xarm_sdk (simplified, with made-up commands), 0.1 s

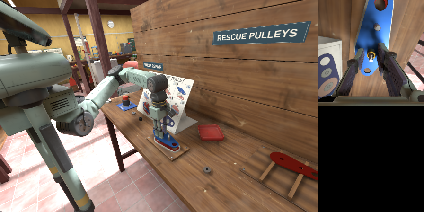R 480 -281 57, 1 0 -100, -99 12 -1, 28. Base. Camera 29 -637 467, 71 57 -42, 59 -80 -8
arm.set_servo_cartesian([479.6, -280.5, 56.5, -179.6, -0.1, -97.0])
arm.set_gripper_position(199)
base.move(0.0, 0.0, 0.0)

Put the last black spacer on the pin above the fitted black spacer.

arm.set_servo_cartesian([479.6, -280.6, 60.1, -179.7, -0.1, -97.0])
